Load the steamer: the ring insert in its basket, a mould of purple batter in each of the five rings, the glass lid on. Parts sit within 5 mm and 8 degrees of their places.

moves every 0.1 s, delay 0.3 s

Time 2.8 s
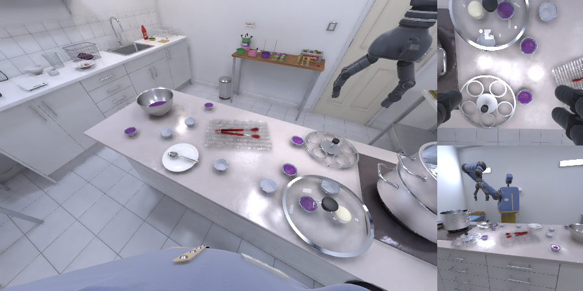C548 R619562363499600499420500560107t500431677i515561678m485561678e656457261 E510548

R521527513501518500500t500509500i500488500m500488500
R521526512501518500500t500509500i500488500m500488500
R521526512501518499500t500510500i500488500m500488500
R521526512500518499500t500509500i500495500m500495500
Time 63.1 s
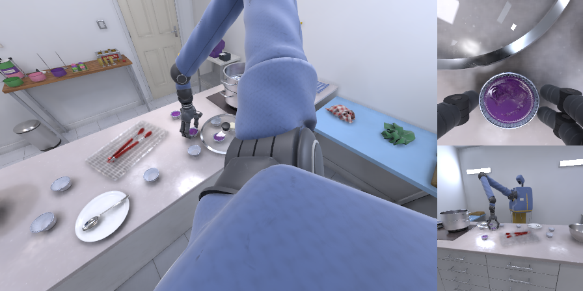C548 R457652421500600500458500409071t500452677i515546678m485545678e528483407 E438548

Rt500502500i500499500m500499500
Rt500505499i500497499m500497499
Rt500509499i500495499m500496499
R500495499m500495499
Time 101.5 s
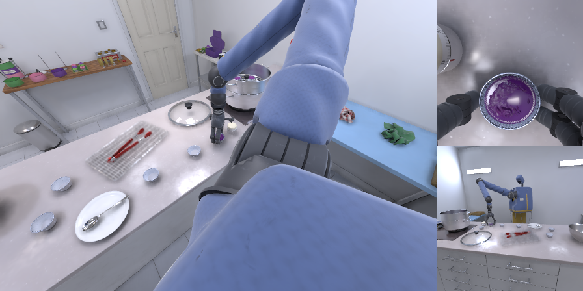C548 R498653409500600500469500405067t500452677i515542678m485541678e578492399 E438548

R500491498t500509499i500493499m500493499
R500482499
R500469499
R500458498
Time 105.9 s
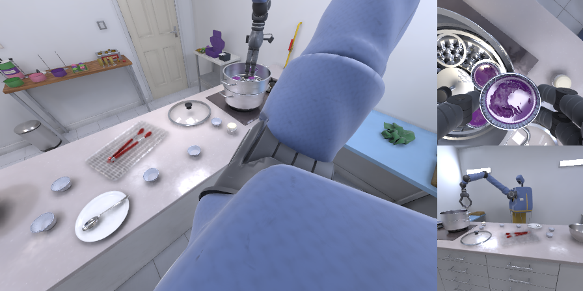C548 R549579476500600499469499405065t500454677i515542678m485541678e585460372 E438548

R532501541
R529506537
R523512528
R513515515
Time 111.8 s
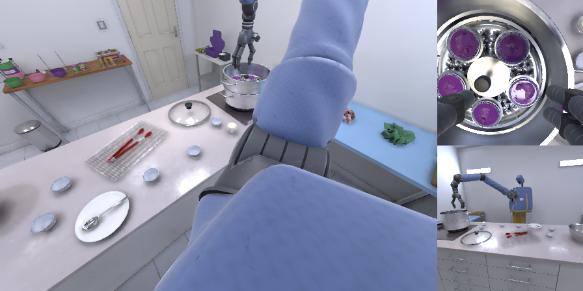C548 R531582496501600501418501443089t500443677i515554678m485554678e571474391 E438548

R458498490500518501500
R459499491500518501500
R458499491500518501500e477502509
R458499490500518501500e473497507
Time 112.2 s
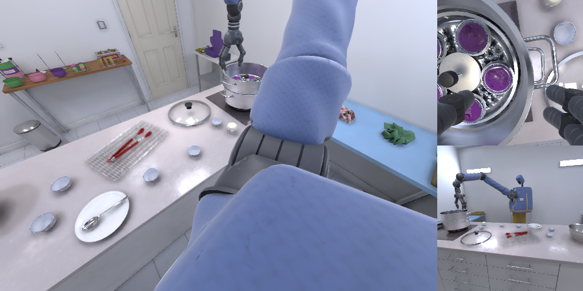C548 R515582493501600500407501463089t500443677i515554678m485554678e564473394 E438548

R457497489500518501500
R457498490501518501500
R458499491501518501500
R458500491500518501500
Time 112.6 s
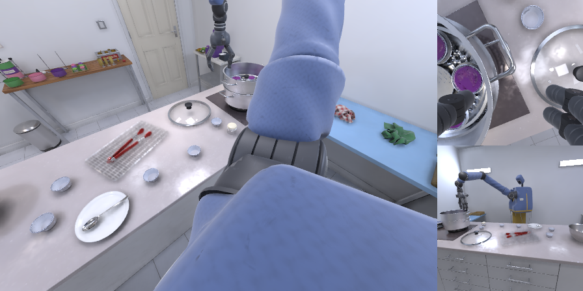C548 R497583490501600500401501489089t500443677i515554678m485554678e555472396 E438548

R458502491500518501500
R458506490500518501500
R461512490500518501500
R463518491500518501500
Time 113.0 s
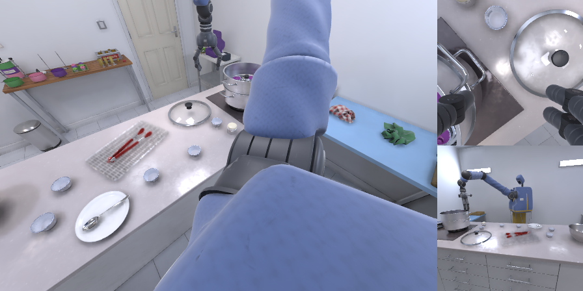C548 R479583487501600500401501516089t500443677i515554678m485554678e546475400 E438548

R467524492501518501500
R470528493501518501500
R473531493500518501500
R475533493500518501500
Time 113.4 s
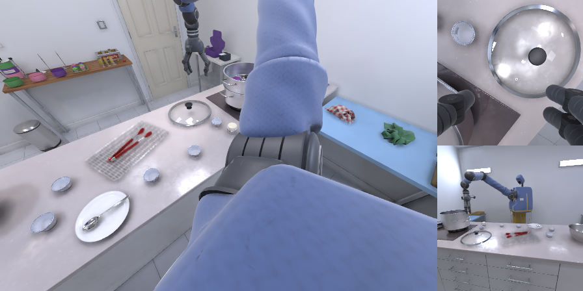C548 R463591484501600500409501542089t500443677i515554678m485554678e538480404 E438548

R478535493501518501500
R481537494501518501500
R484539495500515501500
R486541496500511501500
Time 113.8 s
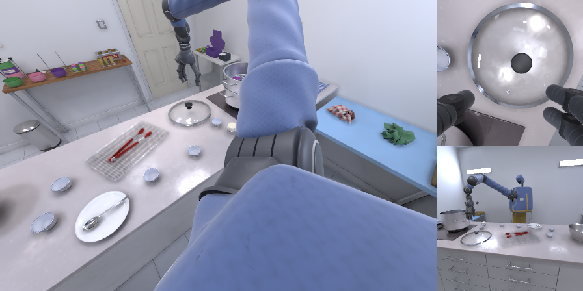C548 R452606482501600500424501565089t500443677i515554678m485554678e531488409 E438548

R489542496501506501500
R493541496
R497532497
R499521498
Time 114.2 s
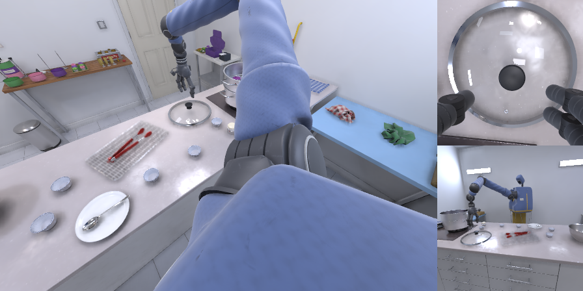C548 R446626481501600500436501577089t500443677i515554678m485554678e525497414 E438548

R501509498
R501502498
hold
hold
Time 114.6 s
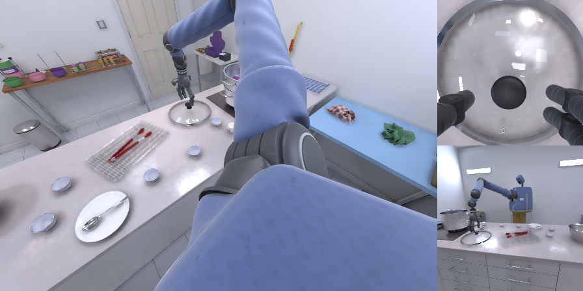C548 R445635480501600500436501577089t500443677i515554678m485554678e524502415 E438548

R502503498t500504500i500495500m500495500
R503509498
R503516497500500501500t500504500m500495500
R503520497t500504500i500495500m500495500
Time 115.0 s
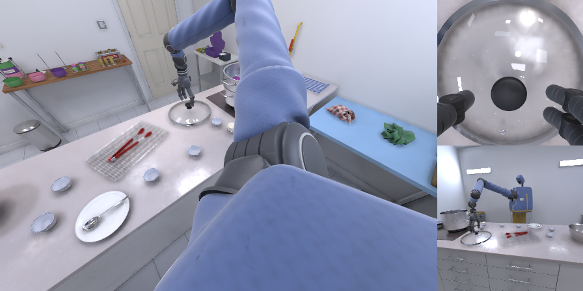C548 R445635480501600500436500577087t500444677i515554678m485554678e524503416 E438548

R502518497t500505500i500495500m500495500
R502513498i500495500m500495500
R501505498t500505500i500495500m500495500
Rt500505500i500495500m500495500
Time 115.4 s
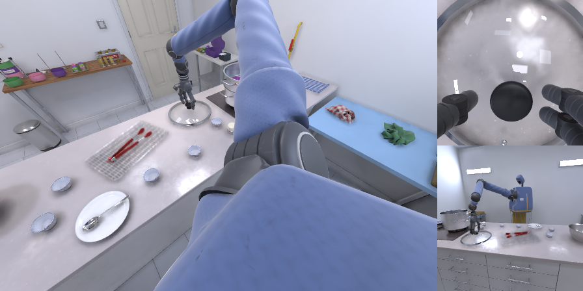C548 R446644480500600500436500577074t500450677i515547678m485547678e524507417 E438548

R500498498t500505500i500495500m500495500
Rt500505500i500495500m500495500
Rt500505500i500495500m500495500
Rt500505500i500494500m500495500
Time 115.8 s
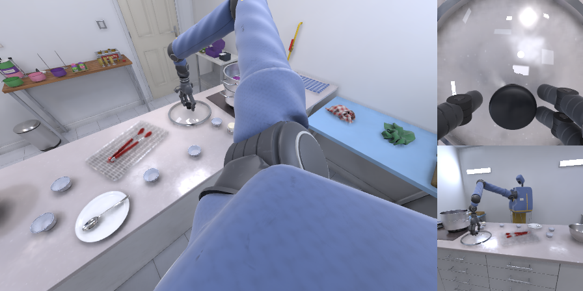C548 R446645480500600500436500577064t500455677i515542678m485542678e524508417 E438548

Rt500506500i500494500m500495500
Rt500506500i500494500m500495500
Rt500506500i500494500m500495500
Rt500506500i500494500m500495500
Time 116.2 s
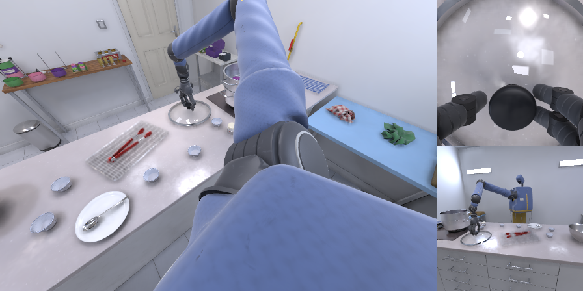C548 R446646480500600500436500577052t500461677i515536678m485536678e524508417 E438548

Rt500506500i500494500m500495500
Rt500506500i500494500m500495500
Rt500506500i500494500m500495500
Rt500501500i500494500m500495500
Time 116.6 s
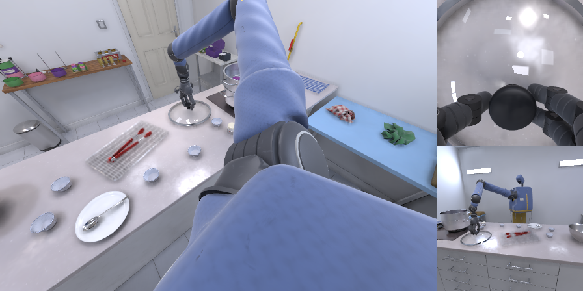C548 R446645480500600500436500577039t500469677i515529678m485530678e524508417 E438548

Rt500500499i500494499m500495500
Ri500499499m500499500
Rt500509498i500495499m500497499
Rt500516496i500492498m500493498
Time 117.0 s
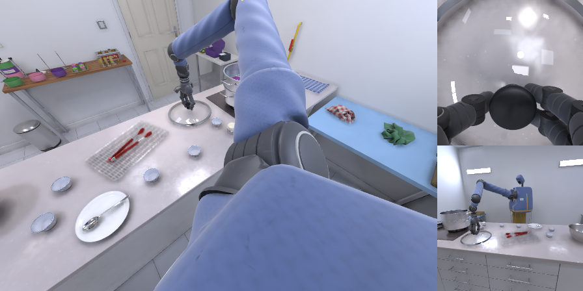C548 R446645480499600500436500577033t500470677i515525679m485525678e524508417 E438548

Rt500520494i500488496m500489496
R500497499t500517494i500487496
R500491499
R500481499
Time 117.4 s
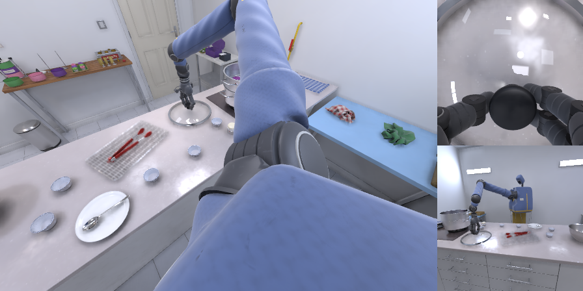C548 R446645480499600500436499577028t500474677i515524678m485524677e525508417 E438548

R500466499
R500453498
R500443497
R500441497
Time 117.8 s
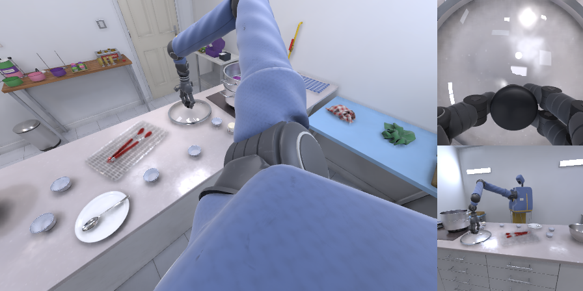C548 R446640479499600500436500577027t500474676i515524678m485524677e526505416 E438548

R500445498
R500452499
R500463500
R500474499
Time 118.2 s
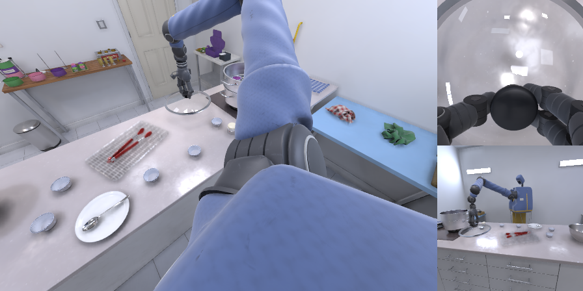C548 R446618479499600500436499577027t500474676i515524678m485524677e529496413 E438548

R501486498
hold
hold
hold
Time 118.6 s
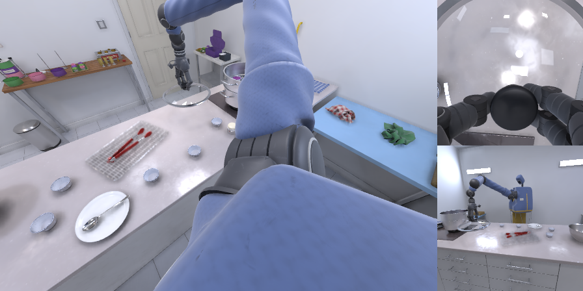C548 R446608480500600500436500577027t500475676i515524678m485524677e529491410 E438548

R502487499
R504477499
R506463499
R508453499500499500500e496481491
R510445501e491469484
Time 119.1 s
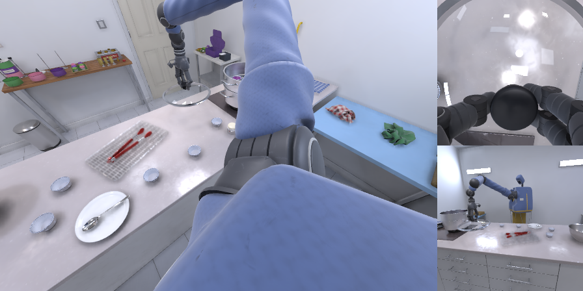C548 R447606480500600500436500577027t500475676i515524678m485524677e530489409 E438548

R514444502e491466481
R522447504e494465479
R532454507501499500500e501473484
R543467510e512486490
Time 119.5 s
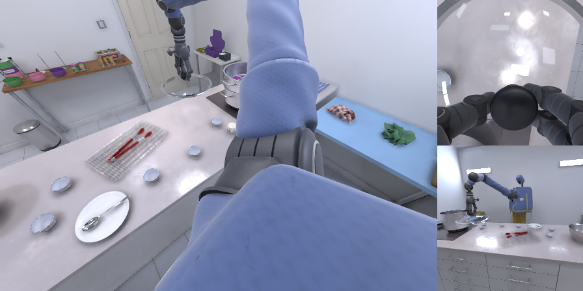C548 R450588481499600500435500576027t500475676i515524678m485524677e531477403 E438548

R550480512e519497496
R554490513e517497496
R554494513500499499500e514494494
R553495511e514497495
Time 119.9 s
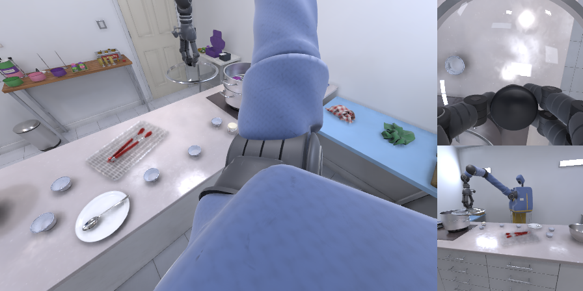C548 R464572485498600501434499575027t500475676i515524678m485524677e539469397 E438548

R553494511e517503498
R554495511501499500500e517506501
R554495512e515506501
R554496513e512507502
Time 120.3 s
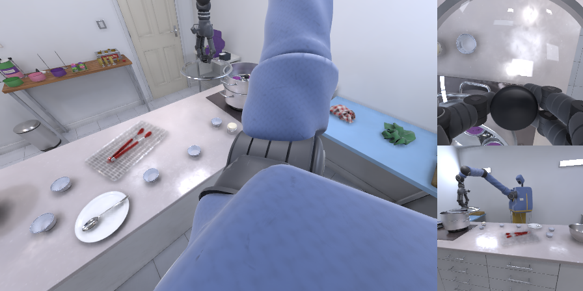C548 R489572491498600500433499575027t500475676i515524678m485524677e549467394 E438548

R553496512e510507503
R553496512501499499500e508507503
R553495512e507508503
R553494512e505509505
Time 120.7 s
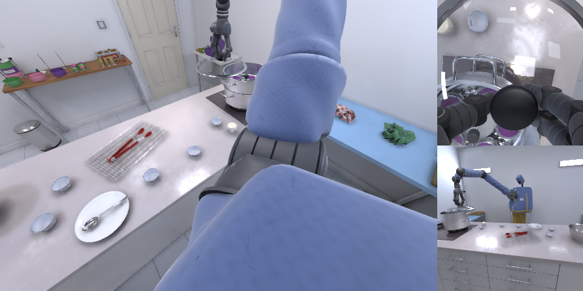C548 R509572497498600501433498574027t500475676i515524678m485524677e558468392 E438548

R553495512500499500500e503510506
R550499511e500511507
R545503509e500513509
R530506506501500499500e500514509
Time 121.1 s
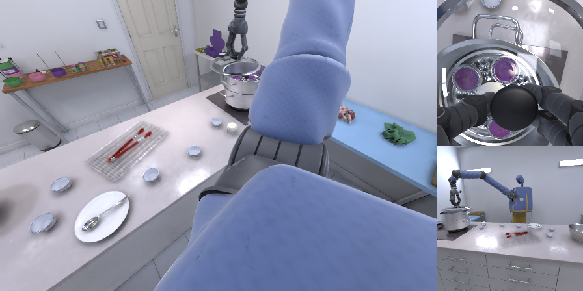C548 R531572503498600501432498573027t500475676i515524678m485524677e563470391 E438548

R516508502e500514509
R505504499e496510508
Re494507508
R499495497
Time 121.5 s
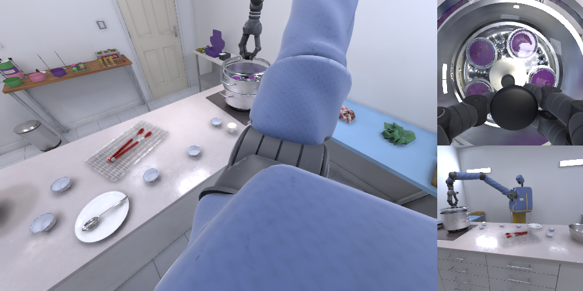C548 R547575507497600501431497573027t500475676i515524678m485524677e566473392 E438548

hold
hold
hold
R501497497502500502500t500514496m500489496
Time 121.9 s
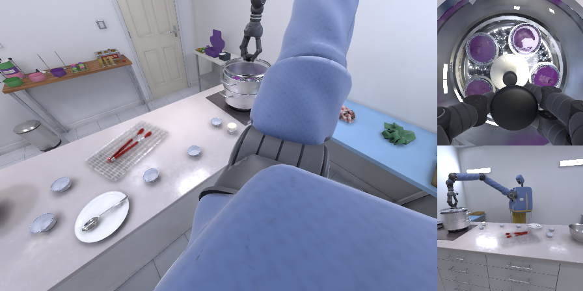C548 R548577507498600501431498573027t500475676i515524678m485524677e567474392 E438548

R501498496503500503500
R502498496504500504500
R501498496504500504500
R500500497
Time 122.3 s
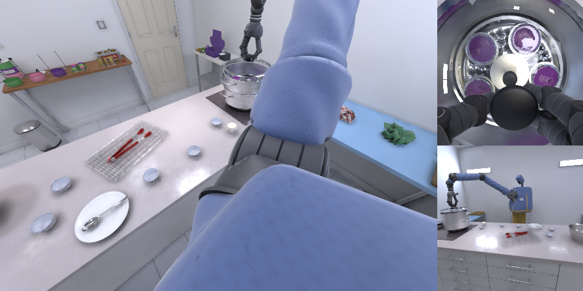C548 R548577507497600503431496573027t500474676i515524678m485524677e571475391 E438548

R500503497
R500503497
R502502496
R502500496499500500500
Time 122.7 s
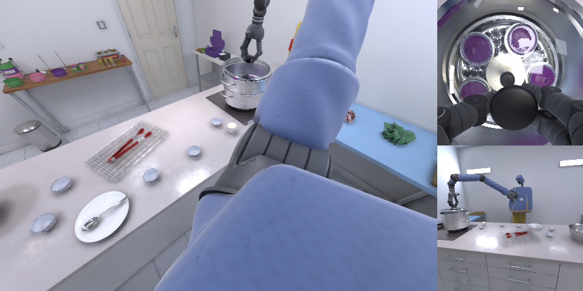C548 R547579507493600507432490572027t500474676i515523678m485524677e577477390 E438548

R502500497498500499500
R499501498498500498500
R498502499498499498500
R498500499499499499500
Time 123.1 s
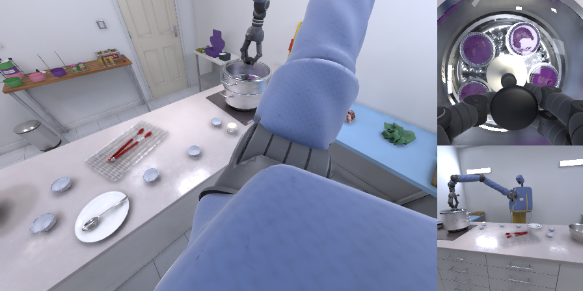C548 R548581507494600505432492573027t500475676i515524678m485524677e575477391 E438548

R499499498499500499500
hold
hold
hold
